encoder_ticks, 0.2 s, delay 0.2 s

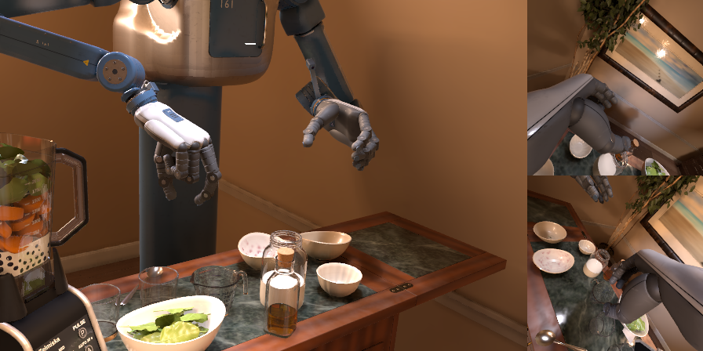R joints -12 82 -14 132 54 -37 18, 515 -352 1157, 6 3 -100, 82 56 7, 48, tips 21 32 176, 34 101 178, 9 101 178, -14 57 94, -30 55 85. L joints 12 30 -49 131 -19 -55 126, 614 -35 1252, 47 -81 -35, -87 -50 0, 91, tips 21 -10 176, 30 -122 178, 5 -122 178, -18 -123 173, -39 -126 155. Torso joints 693. Camera 1509 -935 1551, -75 59 -29, 60 79 6
1910,2978,1890,3549,2657,1626,2247,48,21,32,176,34,101,178,9,101,178,-14,57,94,-30,55,85,2181,2394,1490,3536,1827,1422,3477,91,21,-10,176,30,-122,178,5,-122,178,-18,-123,173,-39,-126,155,693

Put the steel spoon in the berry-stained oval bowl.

1872,3144,1763,3563,2407,1824,2530,48,21,32,176,34,101,178,9,101,178,-14,58,93,-30,56,85,2181,2393,1490,3537,1826,1420,3476,91,21,-10,176,30,-122,178,5,-123,178,-18,-123,173,-39,-126,155,693
